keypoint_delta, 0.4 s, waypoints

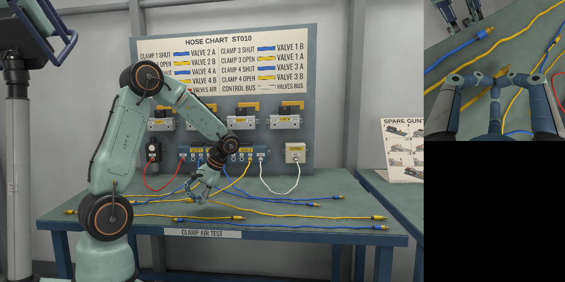R -80 417 1001, -49 87 8, -31 -25 92, 5, tips 0 -10 132, 10 6 128, -7 6 133. Base. Camera 463, -1 19 98, 100 4 0

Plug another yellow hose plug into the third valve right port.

R502495500498498503501501495t500503498i502502502m505495497 B500500500
